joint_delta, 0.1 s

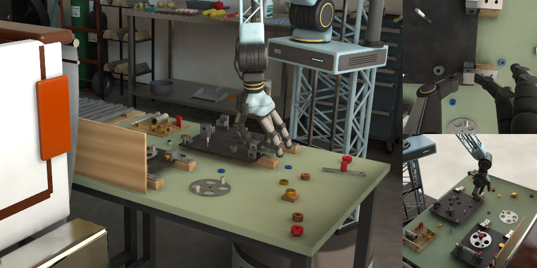R joints -9 49 25 104 -25 42 -62, 599 292 75, -16 -4 -99, -34 94 1, 18, tips 0 -25 175, 30 97 176, 0 17 177, -30 95 176. Torso joints 572. Base. Camera 1804 1549 674, -59 -75 -32, -79 61 2

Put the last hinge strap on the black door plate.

R492485487530483446518485t500518493i500500500m500473487r500500500
